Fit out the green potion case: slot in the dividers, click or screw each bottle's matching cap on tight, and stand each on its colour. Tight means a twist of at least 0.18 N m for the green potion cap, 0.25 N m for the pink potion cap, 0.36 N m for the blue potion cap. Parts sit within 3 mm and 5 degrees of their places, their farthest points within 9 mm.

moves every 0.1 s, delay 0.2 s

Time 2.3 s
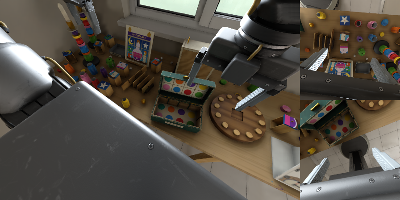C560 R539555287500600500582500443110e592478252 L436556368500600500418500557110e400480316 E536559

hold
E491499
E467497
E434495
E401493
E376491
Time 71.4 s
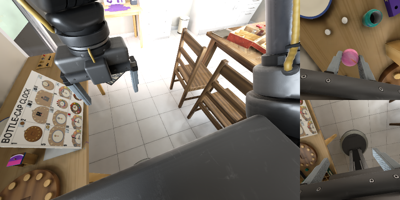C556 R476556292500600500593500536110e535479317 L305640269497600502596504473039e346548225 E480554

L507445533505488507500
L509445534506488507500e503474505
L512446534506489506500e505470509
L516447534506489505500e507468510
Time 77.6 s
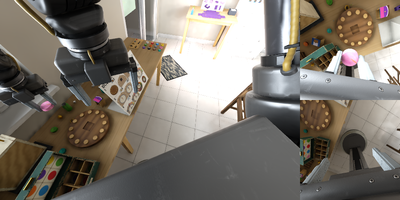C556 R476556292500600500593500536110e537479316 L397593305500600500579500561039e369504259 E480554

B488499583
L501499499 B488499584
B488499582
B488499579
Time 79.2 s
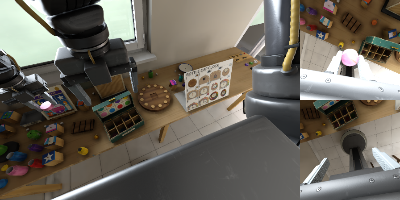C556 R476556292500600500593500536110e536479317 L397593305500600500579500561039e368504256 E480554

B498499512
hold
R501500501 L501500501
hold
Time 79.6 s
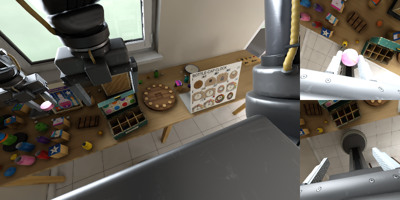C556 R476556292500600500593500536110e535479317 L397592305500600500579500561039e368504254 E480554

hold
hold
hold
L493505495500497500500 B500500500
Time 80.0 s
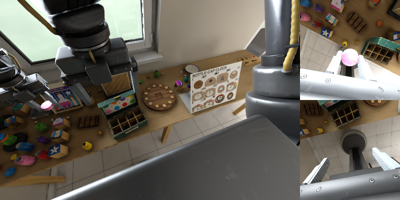C556 R476556292500600500593500536110e535479317 L397593305500600500579500561039e368504254 E480554

L484511491500493500500
L472520485500488500500
L463526480500484500500
L455532476500481500500
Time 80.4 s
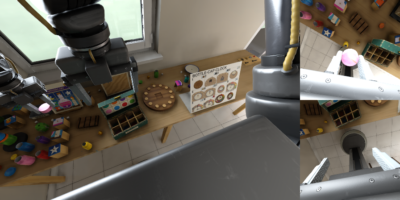C556 R476556292500600500593500536110e535479317 L393595303500600500575500566039e366506252 E480554

L451534473500479500500e474526467
L449534472500478500500e477525465
L449533473500478501500
L450534473500478501500
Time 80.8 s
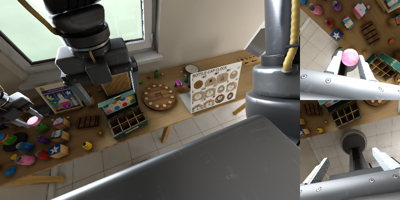C556 R476556292500600500593500536110e535479317 L376608293500600500555500584039e356516241 E480554

L449535473500478501500e483534467
L449534473501478500500e486534467
L450534473500478500500e489533470
L450536473500478501500e492531474
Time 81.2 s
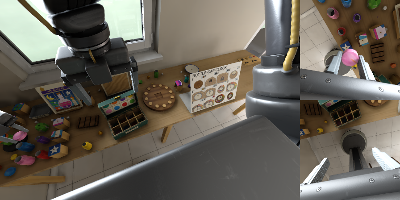C556 R476556292500600500593500536110e535479317 L353624280500600500523500597039e347531224 E480554

L452537474500478501500e494530478
L458535477500480501500e496526484
L465532481500483501500e498521492
L474525487500487501500e498519495
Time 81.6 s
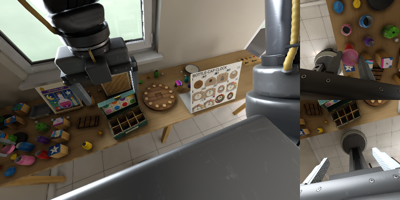C556 R476556292500600500593500536110e535479317 L335637270500600500496500600039e345541217 E480554

L483517492501492500500e500511497
L492508497501496500500e499506498
L498502499
hold
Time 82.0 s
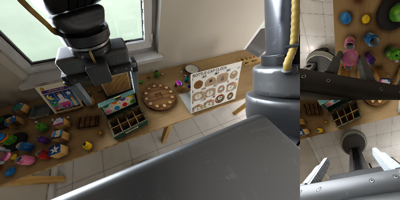C556 R476556292500600500593500536110e535479317 L326647264500600500480500598039e345548214 E480554

hold
hold
hold
L500508500499500504500
L499517500498500509500
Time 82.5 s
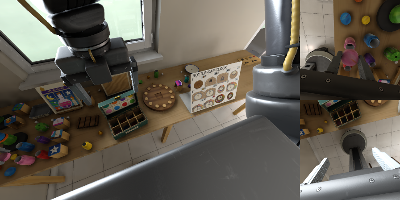C556 R476556292500600500593500536110e535479317 L325647264500600500479500598039e345549214 E480554

L499525500497500512500
L501527501497500513500
L503523501498500511500
L505517501499501507500e501511505
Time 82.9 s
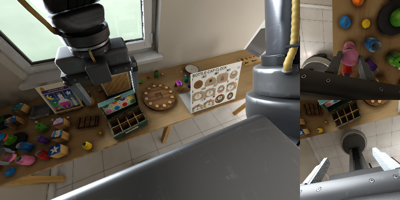C556 R476556292500600500593500536110e535479317 L325654264488599497479501598039e345551216 E480554

L504510500
L502506500500500501500
L500504500
hold
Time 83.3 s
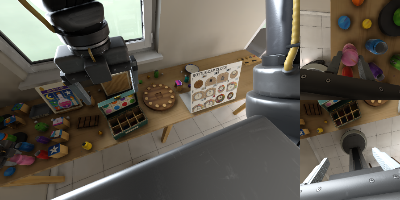C556 R476555292500600500593500536110e535479317 L327660265480598495480501598039e345555220 E480554

L498501500500500499500
L497501500500500498500
L497501499501500496500
L498501499502500493500
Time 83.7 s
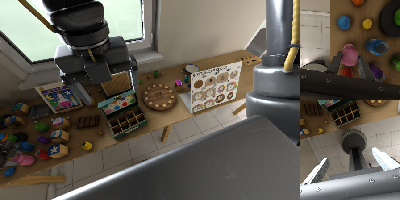C556 R476555292500600500593500536110e535479317 L326661264480598495479501598039e345555220 E480554

L498501500502500491500
L499501500502500489500
L501502500502500490500
L501502500502500492500
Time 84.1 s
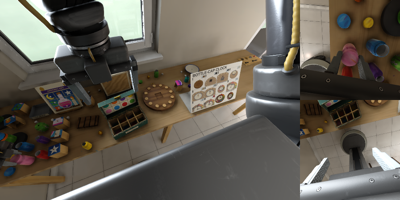C556 R476555292500600500593500536110e535479317 L325662265492600498479500598039e345556219 E480554

L501502500
L502501500500500498500
hold
hold
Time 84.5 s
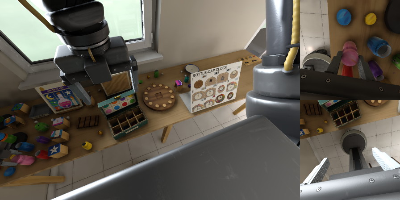C556 R476555292500600500593500536110e535479317 L325662264499600500479500598039e345556219 E480554

L500500500
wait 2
L500503500
L500506500
L501508500
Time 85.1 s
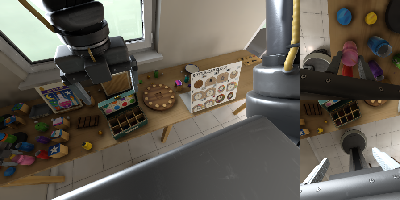C556 R476555292500600500593500536110e535479317 L326663265500600499479500598039e345556219 E480554

L501509500500501500500
L500510500500509500500
L500510500499520499500
L500510500499534499500
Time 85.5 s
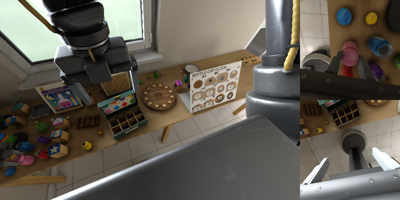C556 R476555292500600500593500536110e534479317 L325663265499600500480500598039e344557220 E480554

L500510500499545499500
L500510500499551500500
L500510500499552500500
L500510500499553499500e501504504
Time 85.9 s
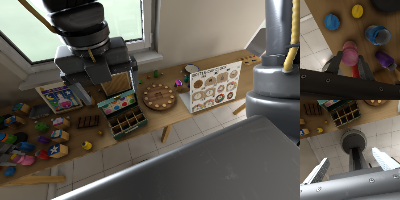C556 R476556292500600500593500536110e534479317 L325663265499600500529500596039e344556221 E480554

L500510500499553499500e501506502
L500510500500553499500
L500510500500553500500
L500510500499553500500e501504503
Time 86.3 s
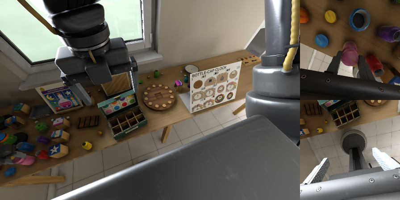C556 R476556292500600500593500536110e534479317 L325664265499600500589500545039e344557221 E480554

L500510500499553500500e501506501
L500510500500553499500e501504500
L500510500500553499500e501502502
L500510500499553500500e501505503
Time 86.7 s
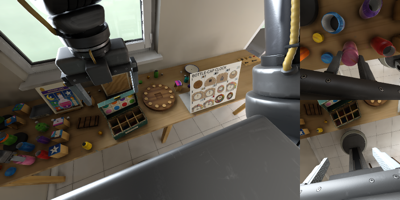C556 R476556292500600500593500536110e534479317 L325664265500600500597500474039e344557221 E480554

L500510500499551500500
L500510499500541500500
L500509499500529500500
L500502499500516500500
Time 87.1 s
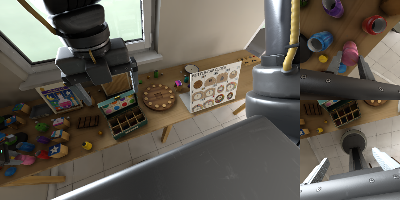C556 R476556292500600500593500536110e534479317 L325664265500600500560500420039e344557221 E480554

L500494499
L500486499
L501481500500501500500
L502486500
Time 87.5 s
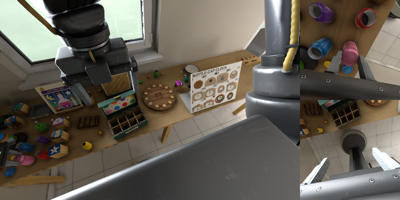C556 R476556292500600500593500536110e535479317 L326663264500600500548500412039e346555220 E480554

hold
hold
hold
hold
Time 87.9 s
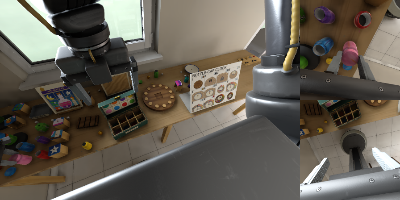C556 R476556292500600500593500536110e535479317 L326658265500600500547500412039e345553218 E480554

hold
hold
L501499500
hold
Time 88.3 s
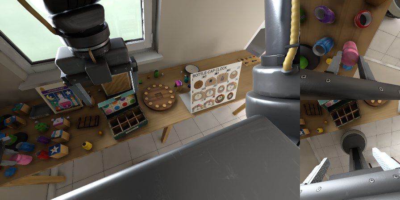C556 R476556292500600500593500536110e535479317 L326659265500600500547500412039e345553218 E480554

hold
hold
hold
hold
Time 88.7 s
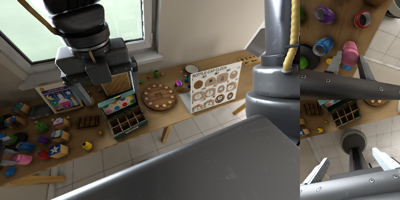C556 R476556292500600500593500536110e535479317 L326659265500600500547500412039e345553218 E480554

R500509502499505504497 L500490499
R498519504498510508500 L501480500
R497533508496517514495 L507467501
R496543510493523519487 L515460503
R495553512489529523500 L527462506
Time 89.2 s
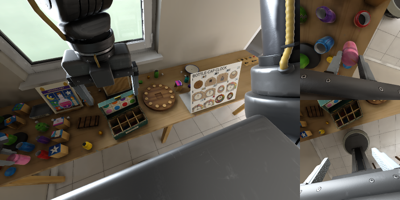C556 R476560293495600499595505530107e537482322 L326655265500600500547501412039e345552217 E480554

R494558513485532525492 L538469509
R494560513481532526500e534582547 L549479512499497500500e502489506
R493561513478531526493e540598541 L557486516499493499500
R494560513475529525500e551612530 L560491518499483499500
